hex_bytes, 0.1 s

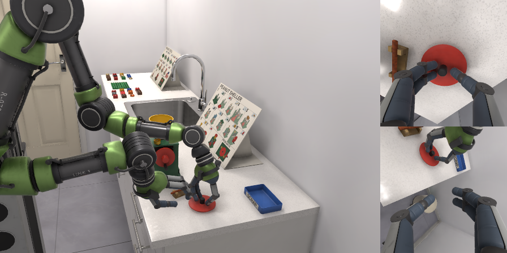R -15 558 771, 66 65 39, 70 -72 1, 33, tips 0 -26 145, 12 24 146, -12 24 146. L 65 681 942, -7 100 6, 76 9 -64, 25, tips 0 21 145, 12 -20 147, -12 -20 147. Base. Camera 709, 1 39 92, 100 -3 0

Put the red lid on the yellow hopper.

800800800800800800BCE80080080080080080080080080080380080580080180FDE68007E47FF800821800800821800800800800
